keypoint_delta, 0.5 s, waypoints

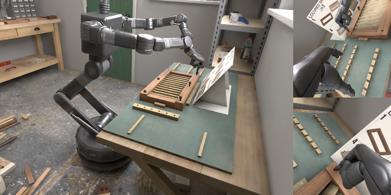R 374 455 1293, 8 100 6, 100 -8 2, 0, tips 21 44 80, 18 48 124, 6 43 74, -10 40 66, -22 39 59. L 320 369 1581, 0 100 0, -44 0 90, 96, tips 15 12 123, 24 -106 124, 6 -106 125, -10 -40 66, -22 -39 60. Base. Camera 1333, 2 47 88, 100 -5 0

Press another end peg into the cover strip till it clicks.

R499526498501500500501500500t499500500i499501500m500500500r500500500l500500500 L500500500t500500500i500500500m500500500r500500499l500500500 B500500500
